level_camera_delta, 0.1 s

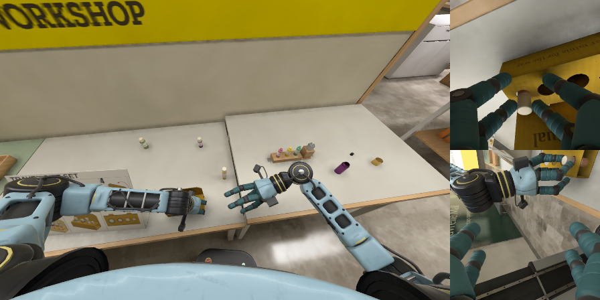R 39 506 165, -87 41 -28, 39 91 13, 99, tips 19 -58 131, 19 58 131, -19 58 131, -19 -58 131. L -129 675 210, 7 96 27, -98 1 22, 33, tips 18 27 131, 19 -23 131, -19 -17 131, -19 16 131. Base. Camera 1542, 0 79 61, 100 0 0

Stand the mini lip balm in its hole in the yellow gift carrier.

R500500500500500500501t500501500i500500500m500500500r500500500 L501502500500500499495t500496500i500502500m500501500r500500500 B500500500
